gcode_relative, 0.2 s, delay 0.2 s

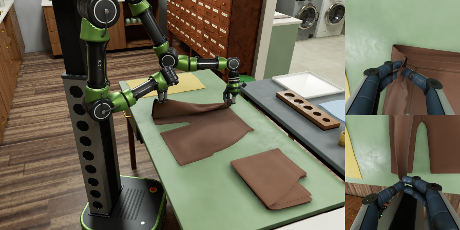R 223 98 961, -14 27 -95, 46 -84 -30, 0, tips 0 -5 141, 12 8 144, -12 9 144. L 579 294 872, -16 26 -95, 47 -83 -31, 0, tips 0 5 142, 12 -9 145, -12 -8 145. Base. Camera 513 -1220 1687, -14 84 -52, 99 17 0

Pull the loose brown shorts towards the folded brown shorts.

T1 G91 G1 X0.0 Y-0.6 Z0.1
T2 G91 G1 X0.0 Y-0.5 Z0.2
M100 (base) 27.9 -51.8 3.0
